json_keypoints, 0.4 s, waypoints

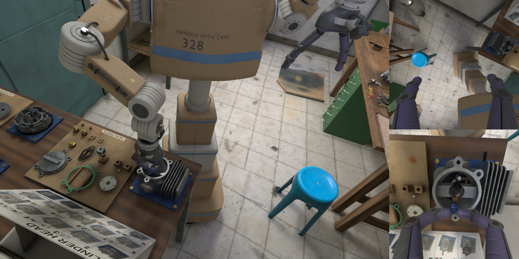R 410 -207 98, -1 -1 -100, 45 89 -2, 9, tips 0 -13 131, 0 12 131. L 345 221 485, 0 0 -100, 0 -100 0, 126, tips 0 75 146, 0 -74 147. Base. Camera 841 -165 790, -66 14 -74, 9 99 10
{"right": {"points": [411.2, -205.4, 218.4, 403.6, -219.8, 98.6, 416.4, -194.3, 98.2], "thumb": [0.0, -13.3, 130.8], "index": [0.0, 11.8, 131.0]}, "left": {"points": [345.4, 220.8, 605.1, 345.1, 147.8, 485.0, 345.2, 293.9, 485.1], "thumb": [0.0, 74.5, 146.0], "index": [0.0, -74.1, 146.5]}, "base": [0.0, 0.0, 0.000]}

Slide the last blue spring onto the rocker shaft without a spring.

{"right": {"points": [411.4, -205.1, 213.4, 405.9, -215.7, 93.6, 414.8, -197.8, 93.3], "thumb": [0.0, -4.5, 125.7], "index": [0.0, 0.2, 124.5]}, "left": {"points": [345.4, 220.6, 605.2, 344.9, 147.7, 485.1, 345.0, 293.8, 485.3]}}
